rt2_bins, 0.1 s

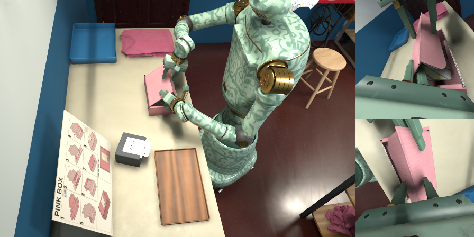R 443 -46 150, 28 0 -96, 96 2 28, 42. L 476 36 123, 40 -85 -34, -66 -2 -75, 8. Base. Camera 603 947 1123, -14 -60 -79, -99 11 10

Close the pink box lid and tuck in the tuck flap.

0 128 129 126 129 121 130 176 128 128 128 128 128 128 241 128 128 128
